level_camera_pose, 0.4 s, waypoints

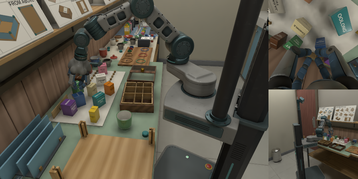R -307 484 818, -28 96 5, -41 -7 -91, 21, tips 0 -20 157, 20 0 157, 0 20 157, -20 0 157. Base. Camera 600, -1 54 84, 100 2 0
R423621455472596505459493409021t500500500i500500500m500500500r500500500 B500500500

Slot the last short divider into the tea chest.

R413620454468594506509509401021r501500500
